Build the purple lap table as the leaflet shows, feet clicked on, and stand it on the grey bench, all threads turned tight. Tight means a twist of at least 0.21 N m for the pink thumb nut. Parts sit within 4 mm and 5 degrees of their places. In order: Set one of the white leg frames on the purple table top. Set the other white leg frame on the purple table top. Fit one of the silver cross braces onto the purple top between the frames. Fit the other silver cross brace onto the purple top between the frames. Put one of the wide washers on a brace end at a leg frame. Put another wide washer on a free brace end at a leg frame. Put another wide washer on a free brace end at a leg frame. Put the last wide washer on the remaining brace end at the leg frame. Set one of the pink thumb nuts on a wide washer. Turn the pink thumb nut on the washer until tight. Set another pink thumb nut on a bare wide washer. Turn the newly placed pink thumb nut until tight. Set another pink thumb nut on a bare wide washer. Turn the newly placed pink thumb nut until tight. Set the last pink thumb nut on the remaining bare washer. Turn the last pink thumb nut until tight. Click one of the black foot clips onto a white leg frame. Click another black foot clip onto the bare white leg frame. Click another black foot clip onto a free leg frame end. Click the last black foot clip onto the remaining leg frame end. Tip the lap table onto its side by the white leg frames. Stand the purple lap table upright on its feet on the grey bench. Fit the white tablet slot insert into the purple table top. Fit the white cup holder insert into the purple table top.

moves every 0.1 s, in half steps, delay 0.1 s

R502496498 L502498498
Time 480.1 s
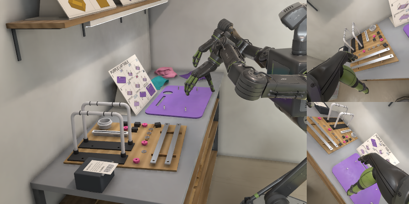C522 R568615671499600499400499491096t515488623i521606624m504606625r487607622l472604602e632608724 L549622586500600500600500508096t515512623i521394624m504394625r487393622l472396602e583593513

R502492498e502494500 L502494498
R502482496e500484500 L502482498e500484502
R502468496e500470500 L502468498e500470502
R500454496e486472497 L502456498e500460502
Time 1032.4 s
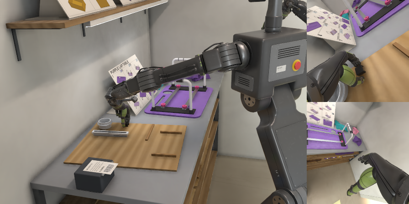C522 R657584685500600500454500589096t515488623i521606624m504606625r487607622l472604602e727583652 L457680635502600500481501402039t515480625i524427625m507426625r490460566l478461560e493600561

hold
Lt500488500i500512500m500512500
Lt501494498i499502499m499502499
Lt503477492i498509496m499508495r500500498l501500498
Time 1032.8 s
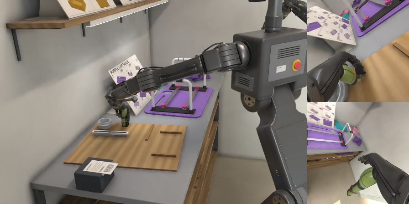C522 R657584685500600500454500589096t515488623i521606624m504606625r487607622l472604602e727583652 L457680636501600501481501402022t515473625i524436626m507435626r490460566l478461560e493600561

Lt505463482i497515493m499515491r500500497
Lt505462482i497519493m499517492l501500497
L502498500t504463482i497521492m499519491r500500497
Li498522492r500500497l501500498
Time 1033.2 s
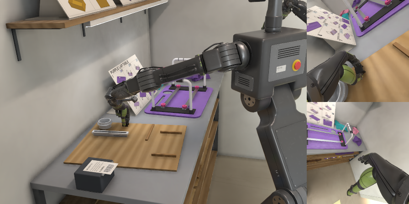C522 R657584685500600500454500589096t515488623i521606624m504606625r487607622l472604602e727583652 L457680636501600500481501402020t515469624i523434625m506434625r490460563l479461557e493600561

Li498522492l500500498
Lr500500497l500500498
L500490498
L500476498r500499497l500499498
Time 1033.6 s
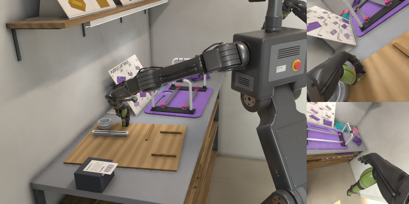C522 R657584685500600500454500589096t515488623i521606624m504606625r487607622l472604602e727583652 L457680636502600500481501402020t515469624i524435625m507434624r490460559l479460554e493599561

L502458498
L506444501
L509428507r499499498l500499498
L517414516e490452483
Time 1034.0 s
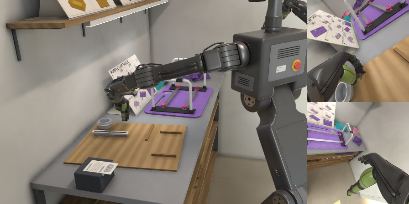C522 R657584685500600500454500589096t515488623i521606624m504606625r487607622l472604602e727583652 L458668636501600500480501402020t515469624i524435625m507434624r490459557l479459552e491593556

L524406522e489448491
L530402527500502498500r500498499l500499499
L531402529
L531402529500502500500
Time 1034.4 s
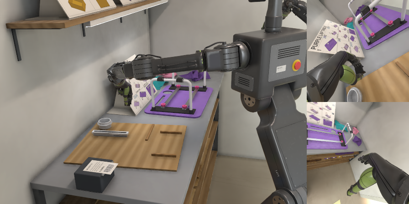C522 R657584685500600500454500589096t515488623i521606624m504606625r487607622l472604602e727583652 L464647642502600500480501402020t515469624i524435625m507434624r490457556l478458551e490583554

L531402529
L529404529498502500500
L527412529e502464522
L526424524500502500500e502466518
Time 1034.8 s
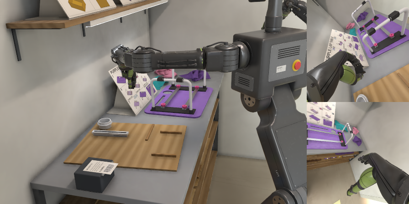C522 R657584685500600500454500589096t515488623i521606624m504606625r487607622l472604602e727583651 L470626649501600499478499402020t515469624i524435625m507434624r490457556l478458551e490575556

L520438518
L517454514
L509476509
L500506498
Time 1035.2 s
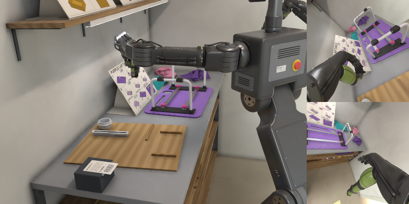C522 R657584686500600500454500589096t515488623i521606624m504606625r487607622l472604602e727583652 L473617652501600499478499403020t515469624i524435625m507434624r490457556l478458551e490571558

L495520491
L495516491
L499506494
hold
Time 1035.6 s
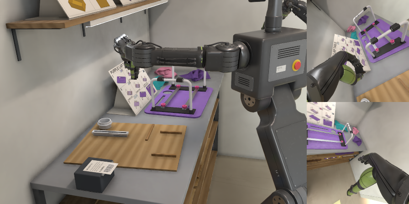C522 R657584685500600500454500589096t515488623i521606624m504606625r487607622l472604602e727583652 L472620651501600499478500403020t515469624i524435625m507434624r490457556l478458551e490573558

L502500498500502500500
hold
hold
B502498500
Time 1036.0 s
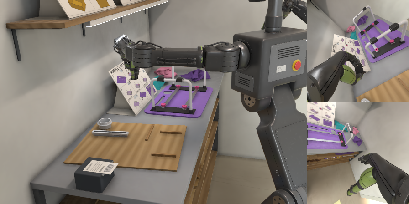C522 R657584686500600500454500589096t515488623i521606624m504606625r487607622l472604602e727583652 L472620651501600499477500403020t515469624i524435625m507434624r490457556l478458551e490573558

B507493500
B514486500
B522479500
B529473500
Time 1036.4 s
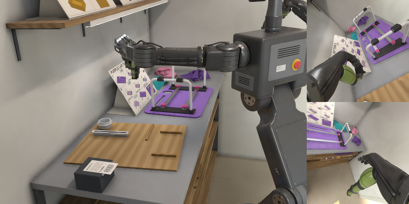C522 R659584692500600500454500589096t515488623i521606624m504606625r487607622l472604602e729583659 L474620658501600500477500403020t515469624i524435625m507434624r490457556l478458551e492573566

L503498508 B534467499
B539462499
B543458500
B546456500
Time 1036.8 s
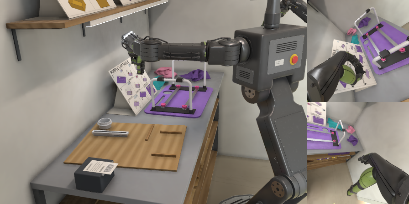C522 R666584716500600500454500589096t515488623i521606624m504606625r487607622l472604602e736583682 L481620682501600499477500403020t515469624i524435625m507434624r490457556l478458551e499573589

B547455499
B547454499
B546455500
B544458500
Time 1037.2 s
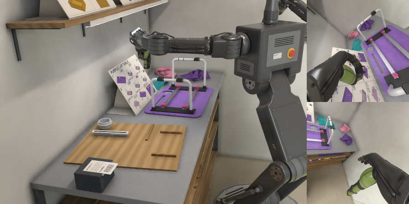C522 R674585744500600500454500589096t515488623i521606624m504606625r487607622l472604602e745583710 L490621710501600499477499403020t515469624i524435625m507434624r490457556l478458551e507573616

B540461499
B536465499
B531470500
B525476500
